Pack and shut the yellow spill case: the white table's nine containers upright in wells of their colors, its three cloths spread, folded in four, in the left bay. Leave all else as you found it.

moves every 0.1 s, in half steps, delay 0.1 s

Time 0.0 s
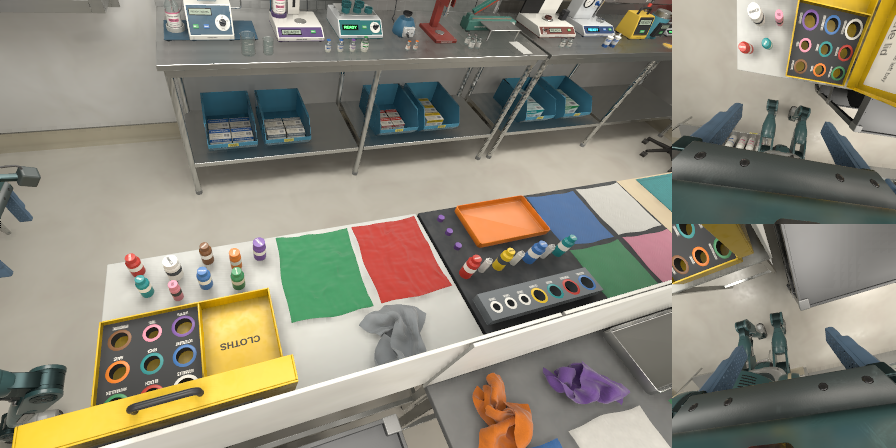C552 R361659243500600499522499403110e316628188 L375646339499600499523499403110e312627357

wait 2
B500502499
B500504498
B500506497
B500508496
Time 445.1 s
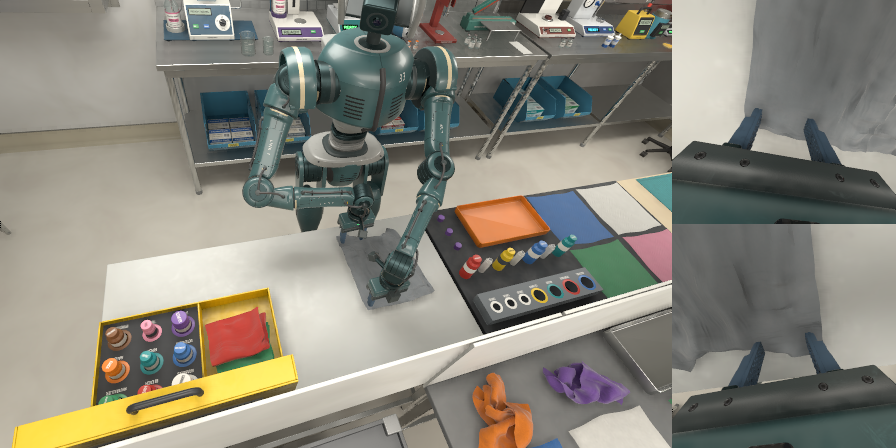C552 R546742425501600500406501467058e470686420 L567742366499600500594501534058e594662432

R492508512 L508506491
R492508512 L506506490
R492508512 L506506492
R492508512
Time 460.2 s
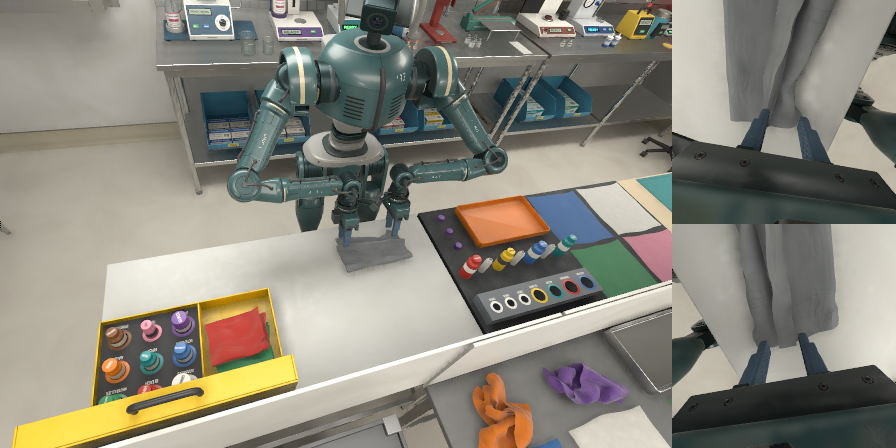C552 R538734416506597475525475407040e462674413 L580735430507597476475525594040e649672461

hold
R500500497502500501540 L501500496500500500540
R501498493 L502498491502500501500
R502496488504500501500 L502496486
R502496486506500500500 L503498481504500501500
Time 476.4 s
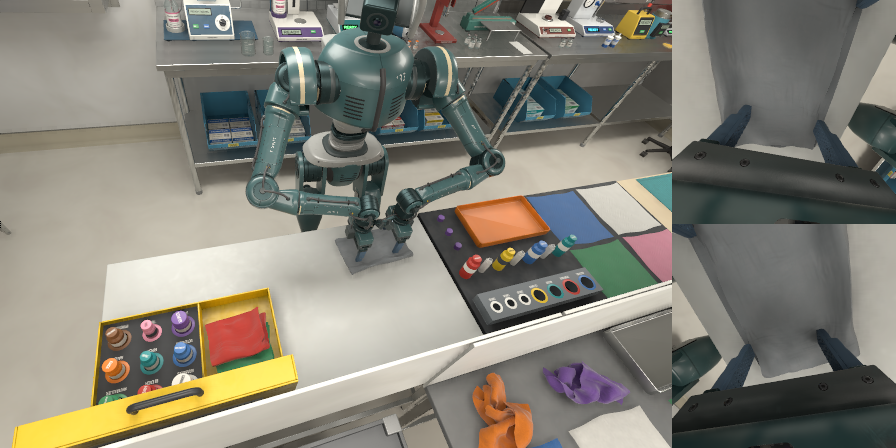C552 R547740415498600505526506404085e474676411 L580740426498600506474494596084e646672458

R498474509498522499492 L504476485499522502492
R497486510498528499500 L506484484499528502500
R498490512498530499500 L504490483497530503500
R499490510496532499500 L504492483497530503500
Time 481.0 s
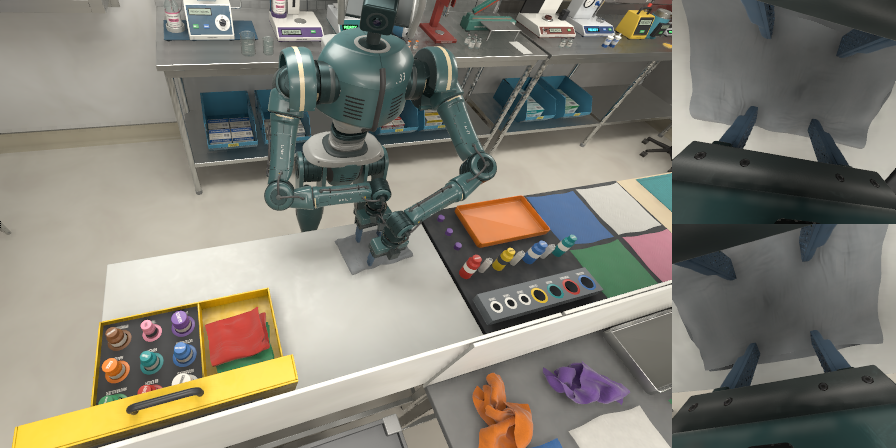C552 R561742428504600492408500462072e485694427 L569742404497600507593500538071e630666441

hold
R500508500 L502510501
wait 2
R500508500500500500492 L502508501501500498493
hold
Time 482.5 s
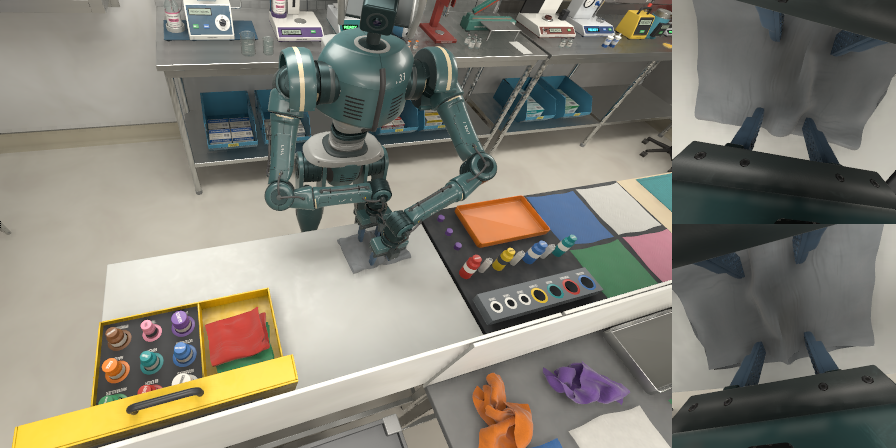C552 R561742428504600493408500462054e485694427 L569742404496600506593501538054e630666441

hold
R497508500500500500494 L502510501501500498493
hold
hold
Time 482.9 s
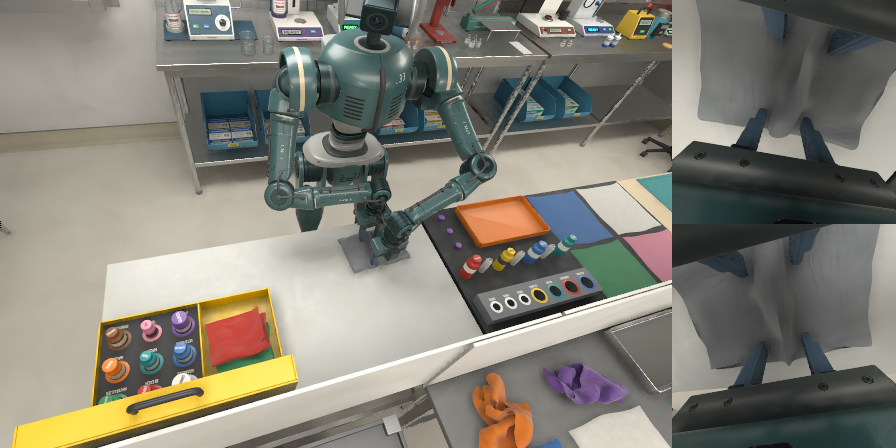C552 R561742428504600492408501461048e485694427 L569742404496600506593501537047e630666441

L503508503
R500508500499500502494 L503508503501500498495
L503510503
hold
hold
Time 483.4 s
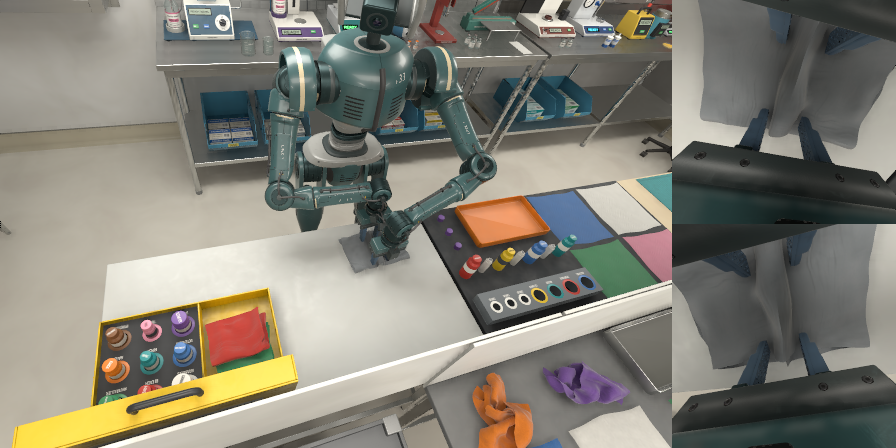C552 R561742428503600492408500461042e485694427 L569742404496600506593501537043e630666441

R497510500502502501495 L503510503503500500494
hold
R497508500500500500500
hold
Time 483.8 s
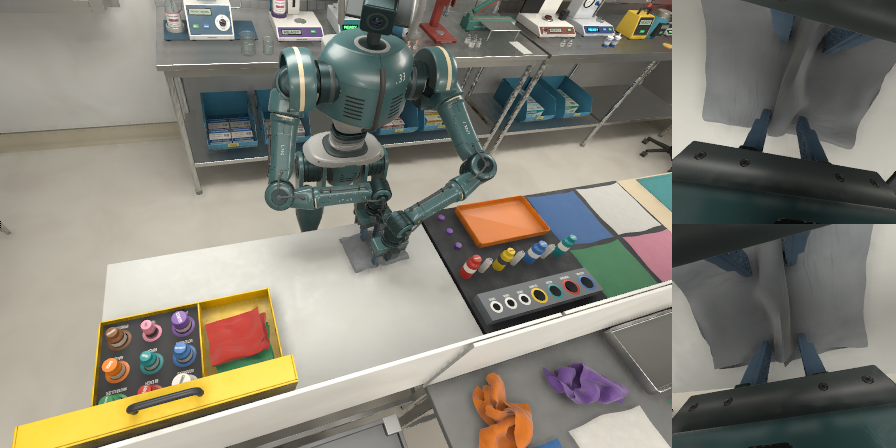C552 R561742428503600492408500462037e485694427 L569742404496600507593501537037e630666441

R498510499502500501493 L502510501501498498494
hold
hold
R499508502
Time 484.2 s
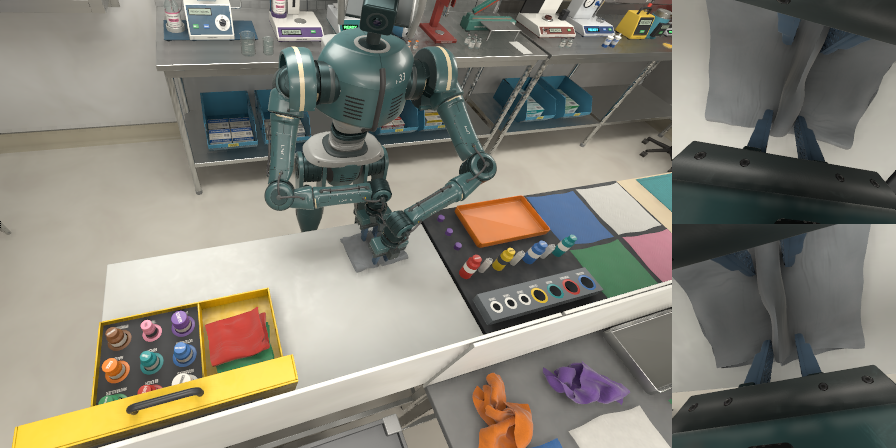C552 R561742428503600493408500462031e485694427 L569742404496600507593501538031e630666441

R499508502500500500495 L503508503501500498494
hold
L504510501
R498510499
R498510499500500500493 L503510503503500500494
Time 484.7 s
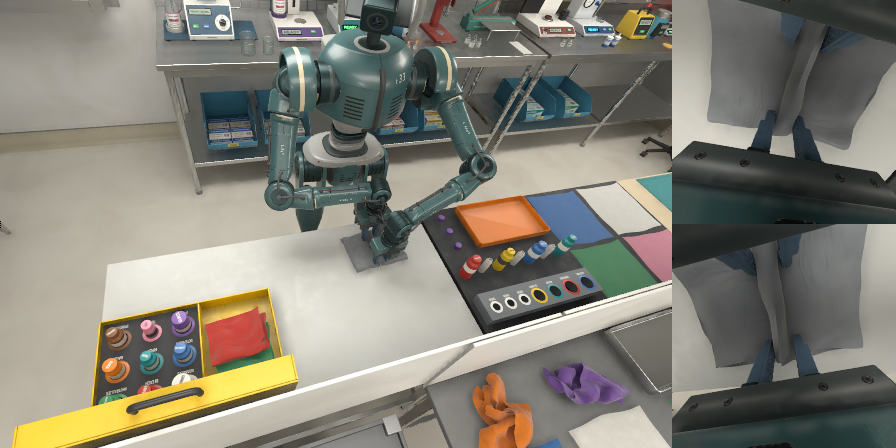C552 R561742428504600492408500462026e485694427 L569742404497600506593501538026e630666441

R498508499
hold
hold
R500508500500500500494 L503510503500500500494
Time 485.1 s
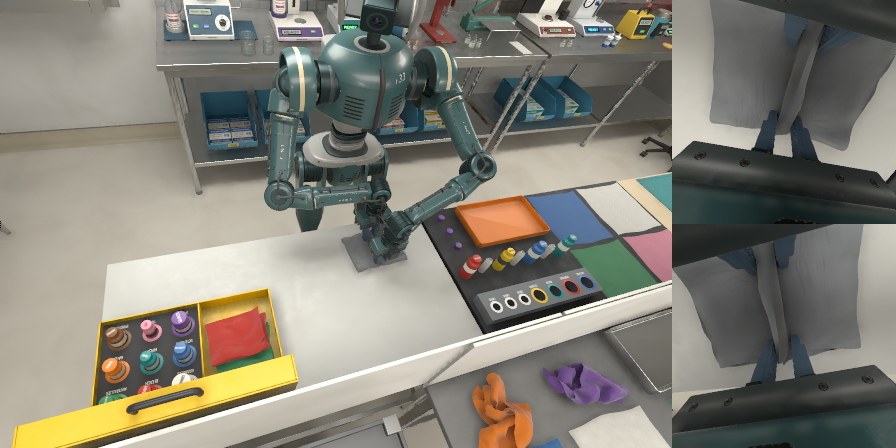C552 R561742427504600492408500461020e484694427 L569742404496600507593501538020e630666441

hold
hold
R499510502
R499508502500500500494 L502510501501500498494
hold
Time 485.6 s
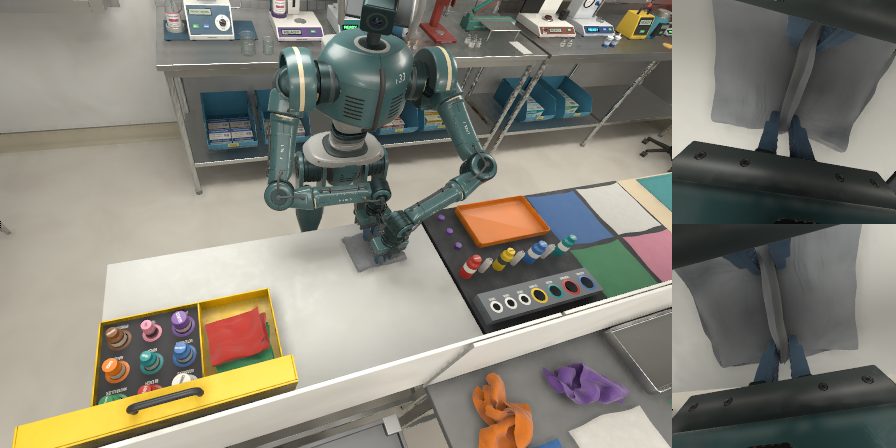C552 R561742427504600492408500461015e484694427 L569742404496600506593501538015e630666441

R500510500502502501496 L504510501503500500496
hold
R499508502502500501497 L504510501501500498497
hold
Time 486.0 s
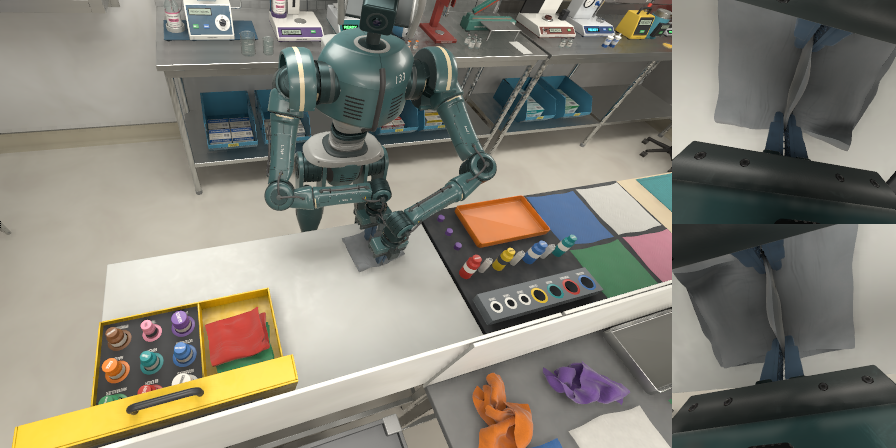C552 R561742427504600492408500462005e485694427 L569742404496600507593501537004e630666441

hold
R499510502500500500500
hold
hold
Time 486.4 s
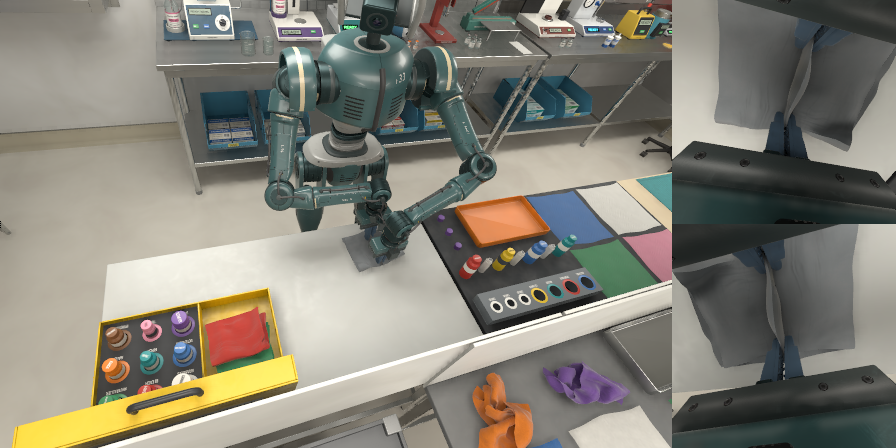C552 R561742427504600492408500462004e485694427 L569742404496600507593501537004e630666441

R497506500 L504506501
R497502500 L504502501
R499496502 L504494501
R499488502 L502488501
R500480500 L500480500
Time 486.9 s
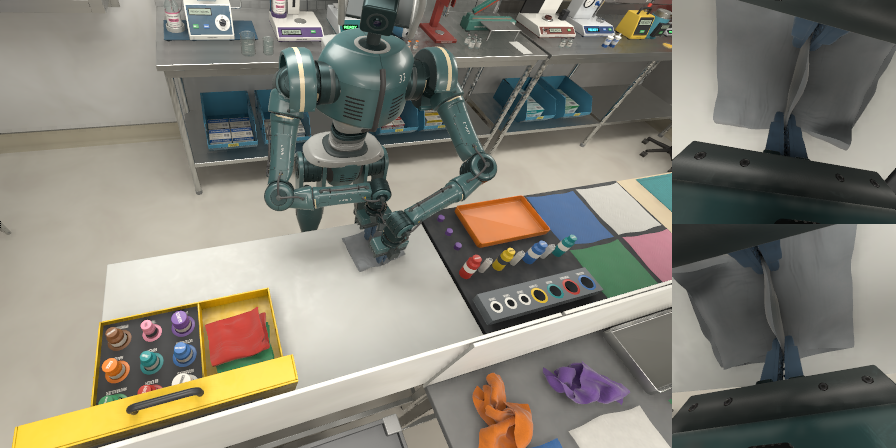C552 R561742428504600492408500462004e484694427 L570742404497600507593500537004e630666441

R501476498 L500476500
R501472498 L501472498
R500470500 L500470500
R500468500 L500470500
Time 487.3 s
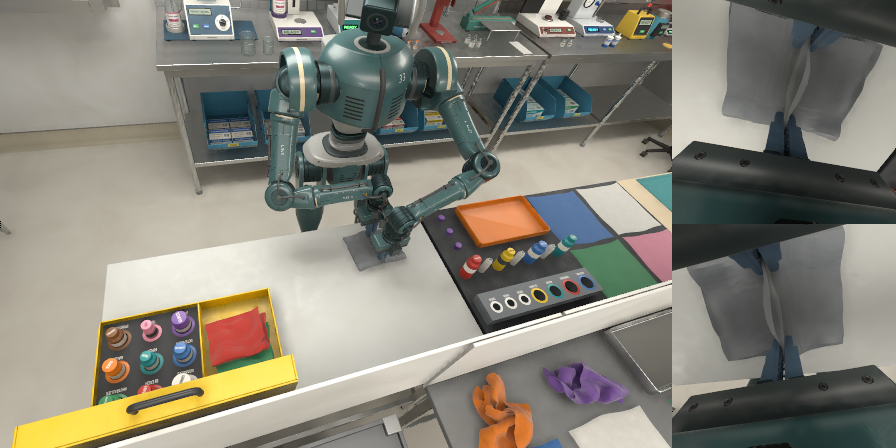C552 R561737427504600492408500462004e485694426 L569736404497600507593500537004e632664441

R500470500 L500470500
R500482500 L501482498
L500494500
hold
